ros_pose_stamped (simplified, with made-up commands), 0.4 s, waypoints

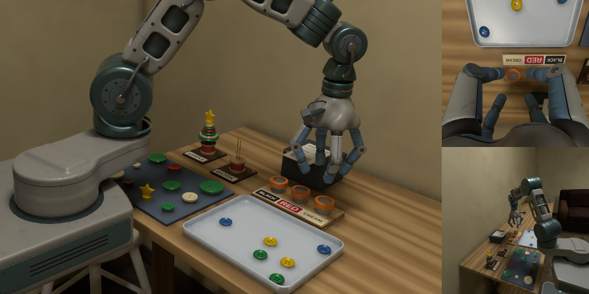R 541 -255 125, 0 0 -100, 69 73 0, 60, tips 0 -39 157, 39 0 157, 0 40 157, -40 0 157. Base. Camera -289 -740 560, 66 63 -40, 71 -70 6
pose: {position: {x: 0.5413, y: -0.2554, z: 0.1248}, orientation: {x: 0.371, y: 0.929, z: -0.001, w: 0.003}}
gripper: {position: 0.0599}
thumb: {thumb_x: 0.0000, thumb_y: -0.0393, thumb_z: 0.1575}
index: {index_x: 0.0394, index_y: 0.0000, index_z: 0.1574}
middle: {middle_x: 0.0000, middle_y: 0.0396, middle_z: 0.1572}
ring: {ring_x: -0.0399, ring_y: 0.0000, ring_z: 0.1574}
base: {forward: 0.0000, left: 0.0000, turn_left: 0.000}

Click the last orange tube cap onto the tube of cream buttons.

pose: {position: {x: 0.4771, y: -0.2197, z: 0.1566}, orientation: {x: 0.370, y: 0.929, z: 0.000, w: 0.001}}
gripper: {position: 0.0602}
thumb: {thumb_x: 0.0000, thumb_y: -0.0397, thumb_z: 0.1575}
index: {index_x: 0.0396, index_y: 0.0000, index_z: 0.1574}
middle: {middle_x: 0.0000, middle_y: 0.0402, middle_z: 0.1572}
ring: {ring_x: -0.0404, ring_y: 0.0000, ring_z: 0.1573}
base: {forward: 0.0000, left: -0.0003, turn_left: 0.000}
